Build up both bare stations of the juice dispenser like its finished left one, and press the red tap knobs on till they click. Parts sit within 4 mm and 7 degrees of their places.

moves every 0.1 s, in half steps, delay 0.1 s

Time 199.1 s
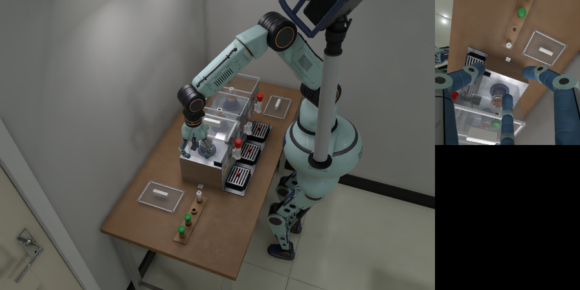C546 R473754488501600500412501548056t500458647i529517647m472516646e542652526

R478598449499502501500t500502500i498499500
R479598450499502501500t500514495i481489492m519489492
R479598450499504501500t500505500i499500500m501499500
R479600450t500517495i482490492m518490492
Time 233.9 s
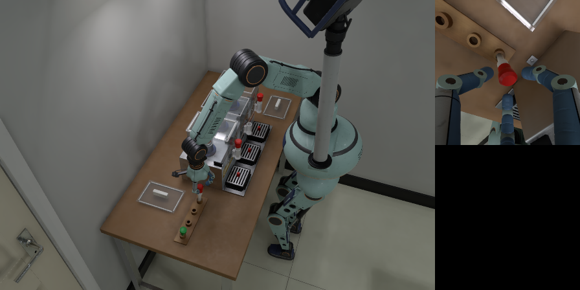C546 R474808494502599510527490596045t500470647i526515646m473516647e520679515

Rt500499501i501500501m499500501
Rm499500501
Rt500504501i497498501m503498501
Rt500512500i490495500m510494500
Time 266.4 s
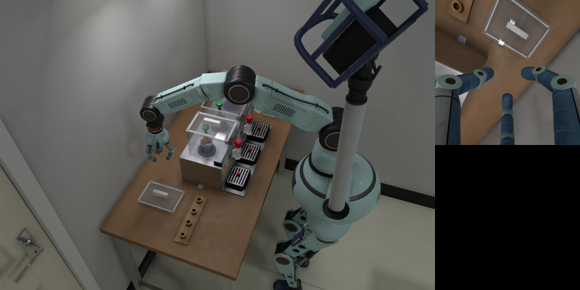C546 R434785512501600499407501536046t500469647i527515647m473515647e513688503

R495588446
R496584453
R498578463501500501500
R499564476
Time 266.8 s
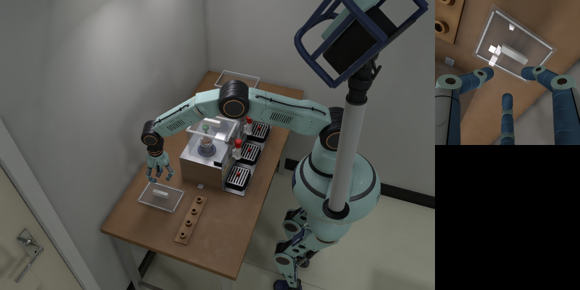C546 R433805501501600500407501536046t500469647i527515647m473515647e508699497

R499544484
R501522493
R501508499
hold
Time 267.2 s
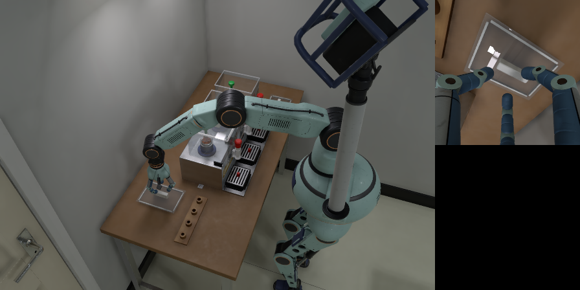C546 R433815497500600500407500536046t500469647i527515647m473515647e506706495

hold
R501516501
R503534503
R501542504
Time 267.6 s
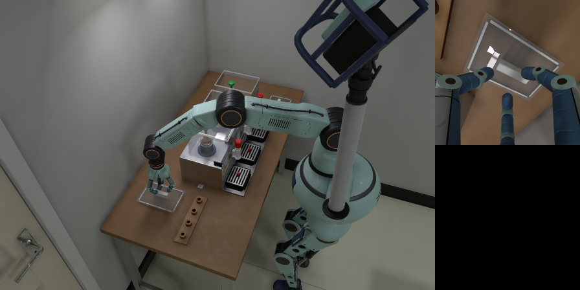C546 R433816497500600500407500536046t500469647i527515647m473515647e506707495

R500542503t500501500i499500500
R500538500499500501500t500504499i495497499m505497499
R501532499t500503500i497498500m503498500
R500518500t500505499i494496498m506496498
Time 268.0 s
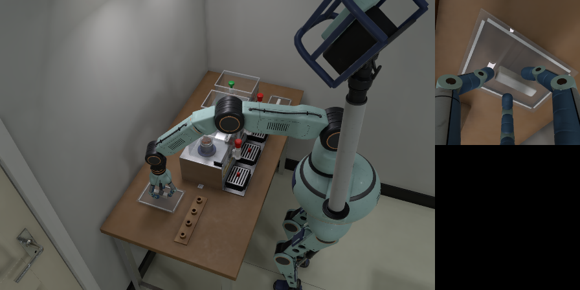C546 R433826498500600500407500536044t500470647i526515647m474515646e505713496

Rt500499500i500500501m500501500
Rt500500501m499501500
Rt500504501i497499501m502499501
Rt500504500i496498500
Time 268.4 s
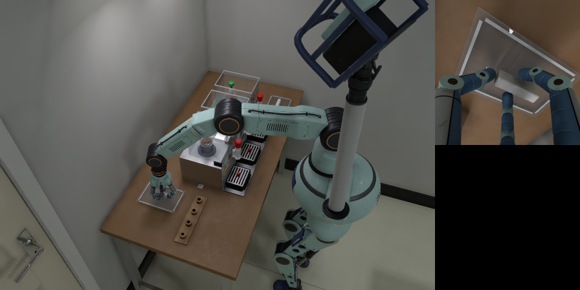C546 R433828498500600500407500536038t500472647i523513647m477514646e504715496

Rt500506500i495497500
Rt500500499i495497500m504498501
Rt500499500i495497500m504498500
Ri495497500m504497500
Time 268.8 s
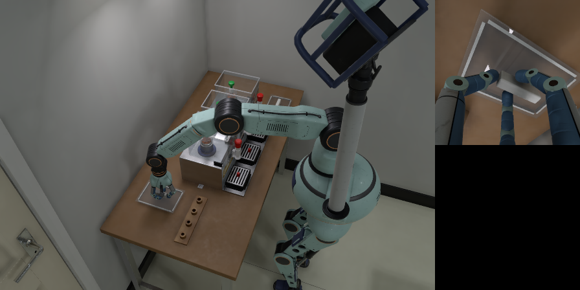C546 R433828498500600500407500536028t500477647i518510647m480511647e504715496

Ri495497499m505497499
Ri499499500m505497500
hold
Rt500503499i496498498m503499498
Rt500507497i490495495m507496495
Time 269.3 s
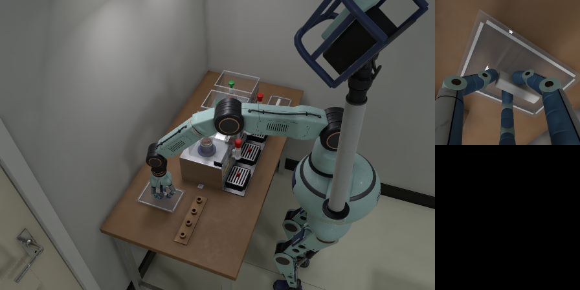C546 R433828498500600500407500536023t500475647i515508647m485508647e504715496

Rt500510496i486493493m511494493
Ri488494494
hold
hold
R500474500
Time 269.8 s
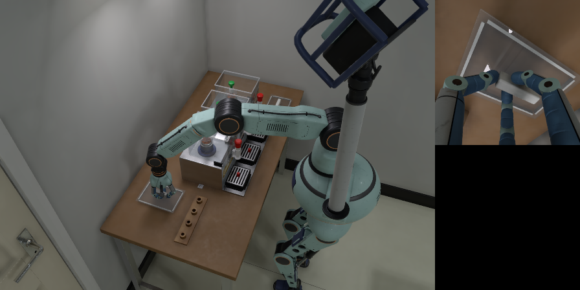C546 R433828498500600500407500536019t500478646i513507646m486507646e504715496

R500446500m511495495
R500416500i488494493m512495494
R501400501t500508497i487493493
R504390501t500509497i485492492m514494493
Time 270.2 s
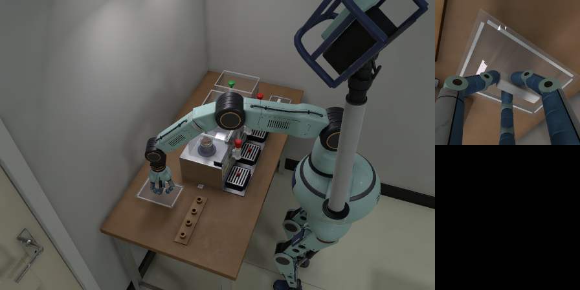C546 R433817498499600500407500536019t500479645i513507646m486507646e506706496

R510390504t500510496i484492491m516493492
R515388507
R518392510
R521392510
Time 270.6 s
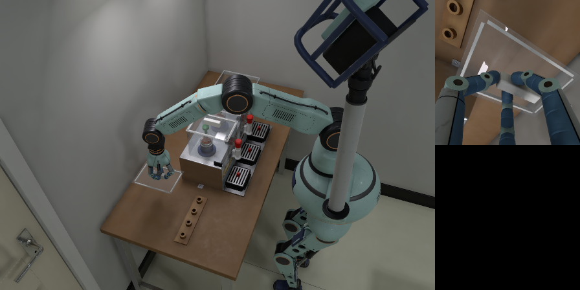C546 R435793499499600500407499536018t500479645i513507646m486507646e512689496

R523394512
R524392513
R524392513
R524394513
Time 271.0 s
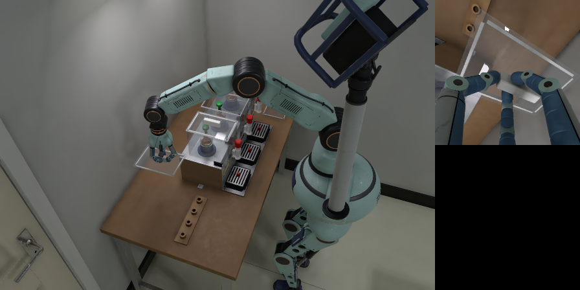C546 R440769501499600499407499536018t500479645i513507646m486507646e521673497

R527394516
R535400522
R546408527i483493490m516493491
R562422537
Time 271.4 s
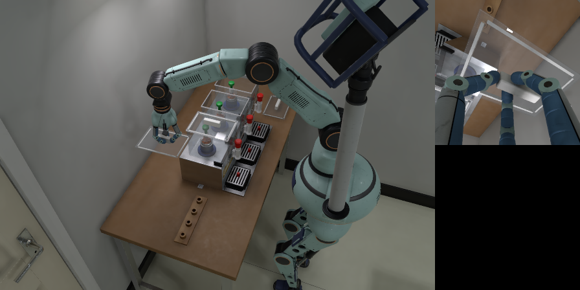C546 R445749504499600499407499536018t500479645i513507646m486507646e531661498

R574440550
R581458557
R584472563
R584484569
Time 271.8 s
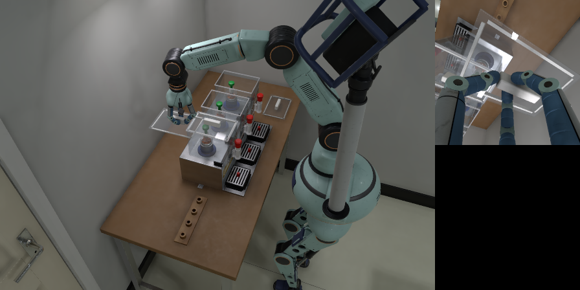C546 R462733515499600499407499536018t500479645i513507646m486508646e546649501

R581494574
R578500577501498499500
R576504580
R573508583
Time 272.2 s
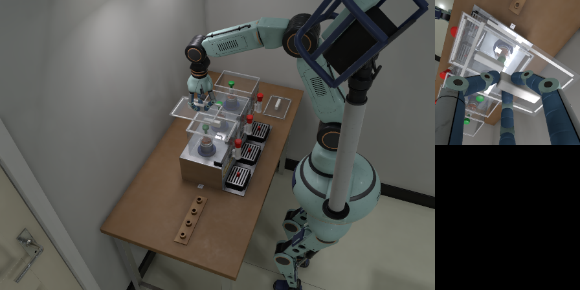C546 R480731531499600499407499536018t500479645i513507646m486508646e559642504

R568512584
R566518587m516494491
R560524587
R551534581
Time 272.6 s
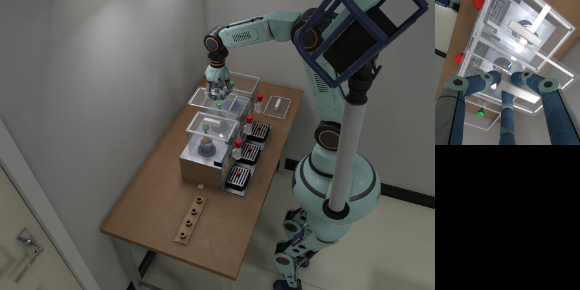C546 R494733547499600499406499535018t500479645i513507646m486508646e566640508

R545542571
R529540550i482494490
R517532528
R507518513
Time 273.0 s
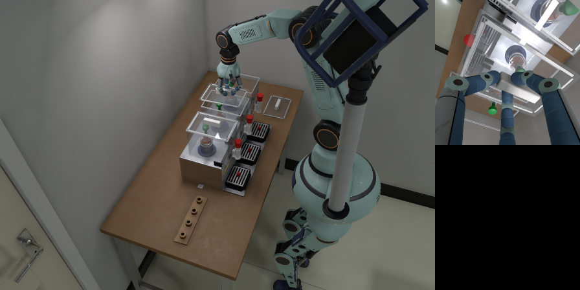C546 R505742565499600499406499535018t500480645i513507646m486508646e565642514

hold
hold
Rm517494490
R500500500
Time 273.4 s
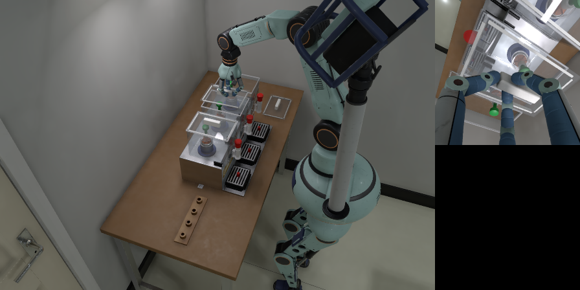C546 R506744567499600500406499535018t500480645i512508646m486508646e565642515

R501504499500500503500
R501508499
R503510497501500504500
R501510496501500504500
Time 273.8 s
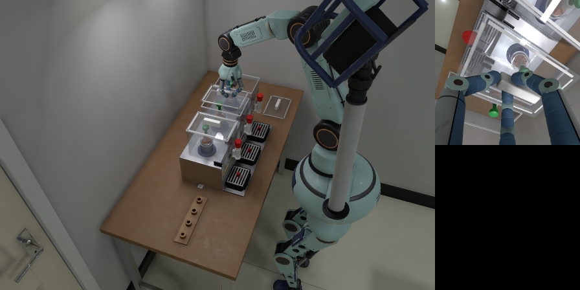C546 R506745567498600500406498535018t500480645i512508646m486508645e565642515

R501510496501500504500
R500510497501500504500
R501510499501500504500t499508497i482493490m518495491
R501508499
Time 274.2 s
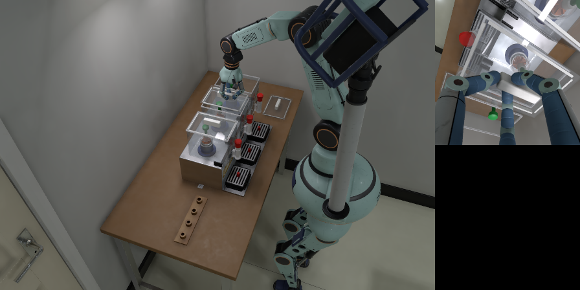C546 R506748566495600501407495535018t500480645i512508646m486508645e566642515

R500508500
R500510500
R500512500
R500512500
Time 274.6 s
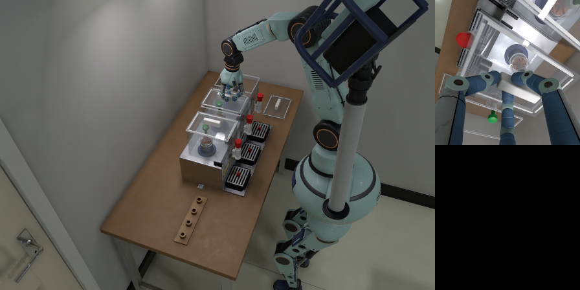C546 R507750566494600501407494535018t500480645i513508646m486508646e565642515

R500510500
R500510500
R501512499
R500510497t499507497m517495492
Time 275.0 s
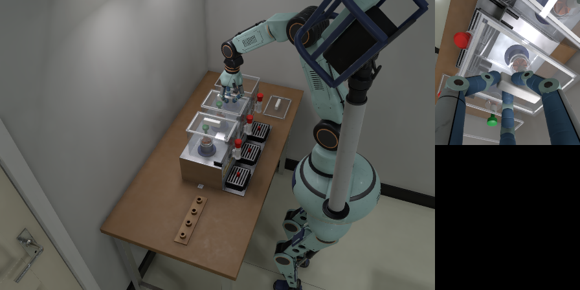C546 R507753566494600501407494535018t500480645i512508646m486509646e564643516

hold
R499500499
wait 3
Rt499507497m518495491
hold
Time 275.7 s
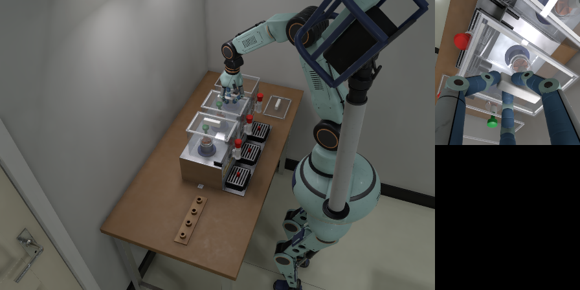C546 R507753566494600501407494535018t500480645i512508646m486509646e564643516

R500500500
hold
hold
Rt499506498
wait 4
Rt499504498i487495493m513496494
Rt500501499i496499498m504499498
Rt500499500i501501500m499501500
Rt500497500i503502500m497502500
Rt500495500i506503500m495503500
Rt500486501i516509500m487508500
Rt500490501i514507500m487508500
